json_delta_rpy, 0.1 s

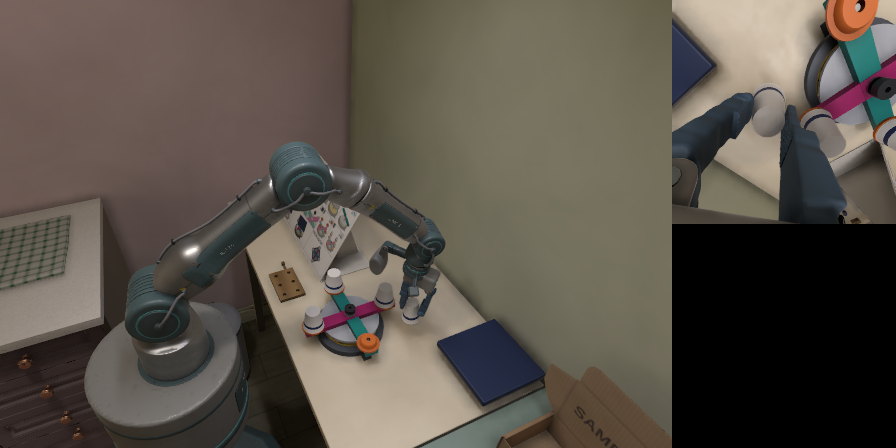R 628 106 116, -8 7 -99, -78 61 10, 38. Base. Camera 305 -670 1022, 13 78 -61, 99 -16 0

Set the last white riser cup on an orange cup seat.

{"arm": {"position": {"x": -13.3, "y": -6.3, "z": 5.5}, "rotation": {"roll": -0.1, "pitch": -0.3, "yaw": -3.9}, "grip": 0.40}}
